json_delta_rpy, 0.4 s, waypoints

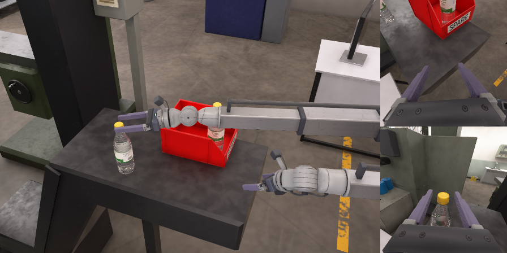R 1035 -670 217, 91 -40 -14, -40 -92 0, 56. L 672 -354 82, 11 -70 -71, -99 -16 0, 76. Camera 1179 262 936, -31 -72 -63, -92 40 0

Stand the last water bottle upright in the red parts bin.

{"right": {"position": {"x": -0.3, "y": 0.2, "z": -9.1}, "rotation": {"roll": 0.0, "pitch": -0.2, "yaw": 0.0}}, "left": {"position": {"x": 0.0, "y": 0.1, "z": -9.8}, "rotation": {"roll": -0.2, "pitch": -0.1, "yaw": 0.0}}}
